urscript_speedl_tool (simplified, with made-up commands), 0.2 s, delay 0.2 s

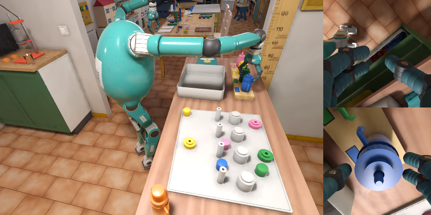R 491 528 949, 2 100 0, 73 -2 -68, 65, tips 0 -41 146, 12 40 147, -12 40 146. L -86 378 1560, -1 100 -1, 85 1 52, 19, tips 0 19 145, 12 -17 147, -12 -17 147. Base. Camera 1475, -4 61 79, 100 6 0

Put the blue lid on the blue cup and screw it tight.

right: speedl(in_tool([0.000, 0.000, 0.000, 0.00, 0.00, 0.10]), a=5)
right: rq_move(170)
right: set_thumb([0.000, 0.051, 0.000])
right: set_index([0.000, -0.051, 0.000])
right: set_middle([0.000, -0.051, 0.002])
left: speedl(in_tool([0.000, 0.000, 0.000, 0.00, 0.00, 0.00]), a=5)
left: rq_move(218)
left: set_thumb([0.000, 0.000, 0.000])
left: set_index([0.000, 0.000, 0.000])
left: set_middle([0.000, 0.000, 0.000])
set_base([0.000, 0.000, 0.00])
